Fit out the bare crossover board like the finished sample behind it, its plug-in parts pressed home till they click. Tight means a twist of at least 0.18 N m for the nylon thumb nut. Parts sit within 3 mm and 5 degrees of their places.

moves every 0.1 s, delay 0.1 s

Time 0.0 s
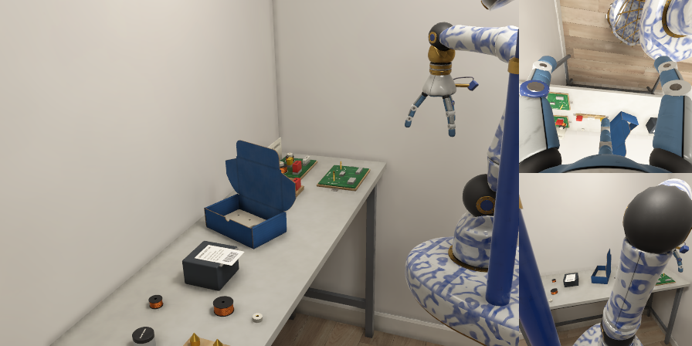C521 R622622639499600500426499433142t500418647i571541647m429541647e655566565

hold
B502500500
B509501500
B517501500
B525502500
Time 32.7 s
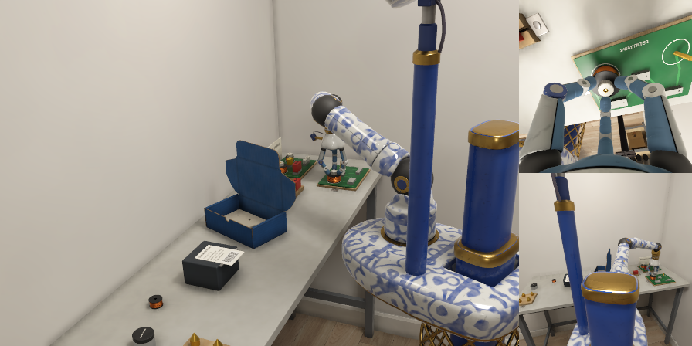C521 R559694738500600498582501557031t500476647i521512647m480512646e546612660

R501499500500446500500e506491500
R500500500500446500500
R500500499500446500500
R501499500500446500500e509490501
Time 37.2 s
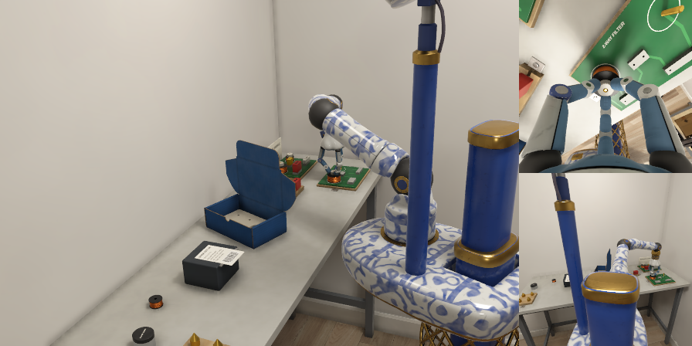C521 R559694738499600499591501459019t500483646i516508646m485509646e541618659

R500497500500556500500e495509499
R500497499501555500500
R500497499501553500500
R500497499500542500500e497506499
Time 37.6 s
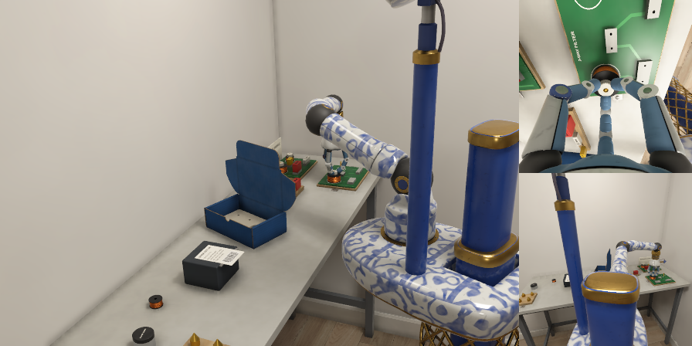C521 R559694738499600499530500405019t500483646i516508646m485509646e539621659

R500496499500527500500
R500497500500514500500
hold
hold
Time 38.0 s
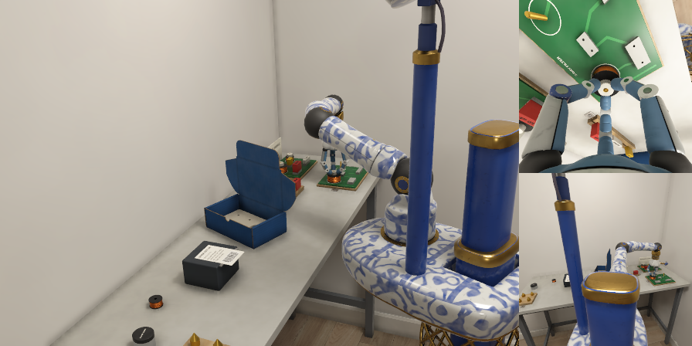C521 R559694738498600499495499400019t500483646i516509646m485509646e539623659

Rt500511495i485494492m513490492
R500496499500498500500t500504499i495498498m504497498
R500497499500494500500t500499500i501500500m499500500
R500497499500489500500t500499500i501501500m499501500
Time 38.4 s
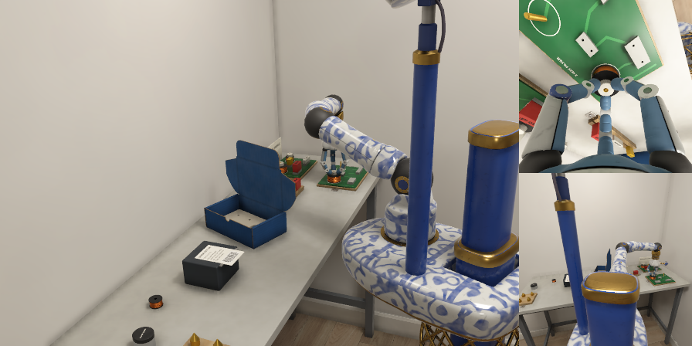C521 R559694738498600499499499400022t500482647i517509647m484509646e539622659

R500497499500479500500t500499499i501501499m499501499
R500499500500469500500t500498499i502501499m498502499e501498500
R500500500500458500500t500497499i503501499m497502500
R500501500500450500500t500497500i503501500
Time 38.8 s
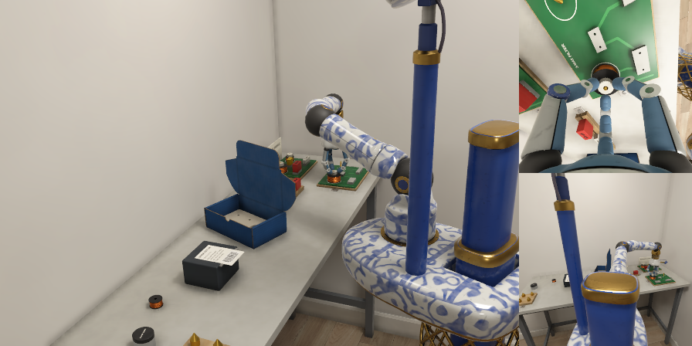C521 R559693738499600499535499406025t500480646i518510646m482510646e540620659

R501500500500446500500t500497501i502501501m498501501e504492500
R501499500500445500500i501501501
R500500499500445500500
R500500500500445500500m499500500e505492500
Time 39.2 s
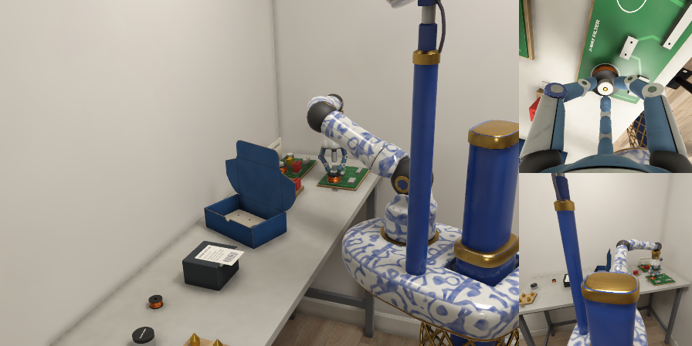C521 R559693738499600499596501471031t500476647i521511647m480512646e542616659

R500500500500445499500
R500500500500445500500
R501499500499446500500
R501499500499446500500e507493502
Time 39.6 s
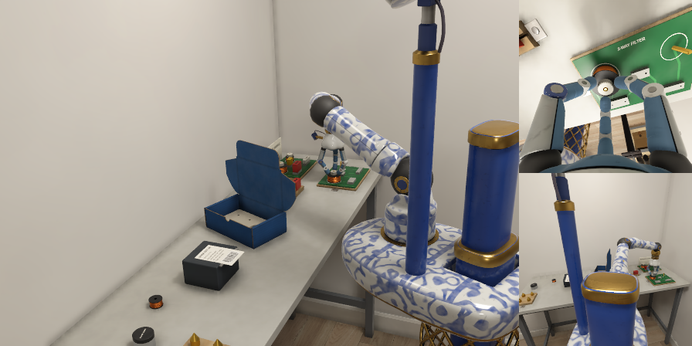C521 R559693738499600499585501552031t500476647i521512647m479512646e545612659

R500500500500445500500
R500500500500445500500
R501500499499445500500
R501500500499445500500e508493502
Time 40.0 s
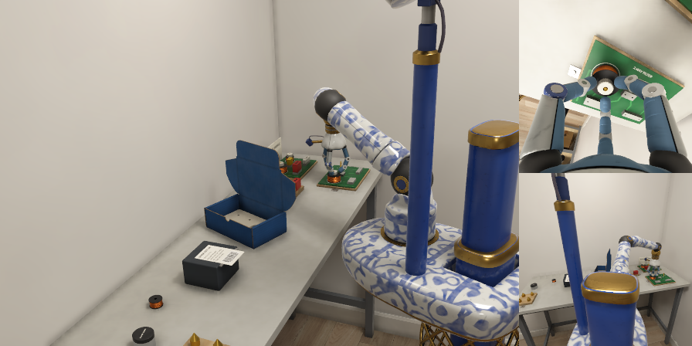C521 R559693738499600499528501596031t500476647i521512647m479512646e549608660

R500500500500446500500
R500500500500446500500
R500500500499445500500
R500499500499445500500e510494502
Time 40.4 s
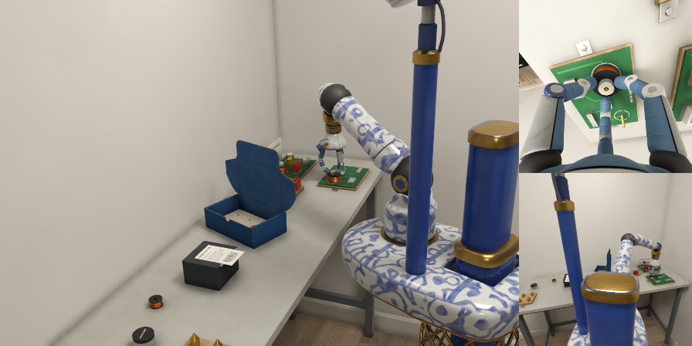C521 R559693737499600499448500585032t500476647i521512647m479512646e554604661

R500500500500445500500
R500500500500445500500
R500500500500446500500
R500500500500448500500e509494502
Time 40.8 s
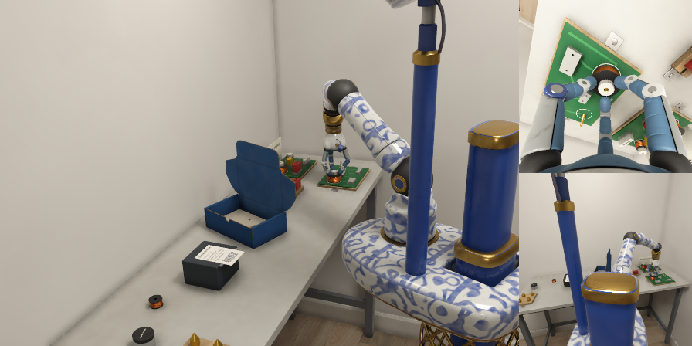C521 R559693738499600499402499518032t500476647i521512647m479512646e559601661

R500500499500459500500
R500500499500472500500
R501499500500486500500
hold
